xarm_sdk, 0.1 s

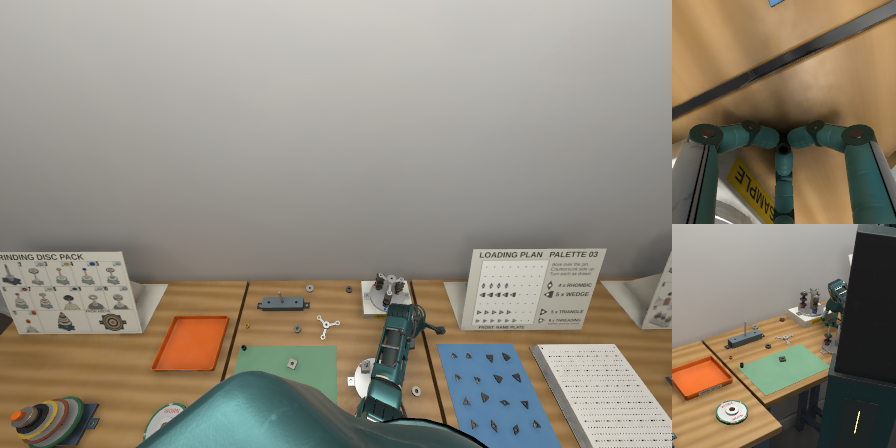R 467 159 851, 0 0 -100, -100 6 0, 11, tips 0 -15 137, 12 7 137, -11 6 137. Base. Head 50 46. Camera 82 61 1729, 45 53 -72, 76 -65 0
arm.set_servo_cartesian([467.3, 159.1, 850.9, -179.8, -0.2, -93.6])
arm.set_gripper_position(62)
arm.move_thumb(0.0, -14.8, 136.7)
arm.move_index(11.5, 6.7, 137.1)
arm.move_middle(-11.2, 6.5, 137.2)
base.move(0.0, 0.0, 0.0)
head.move(49.8, 46.0)

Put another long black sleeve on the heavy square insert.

arm.set_servo_cartesian([467.2, 159.0, 850.5, -179.9, -0.2, -93.6])
arm.set_gripper_position(0)
arm.move_thumb(0.0, -11.8, 133.7)
arm.move_index(5.5, 3.7, 132.1)
arm.move_middle(-5.2, 3.5, 132.2)
head.move(49.7, 46.0)
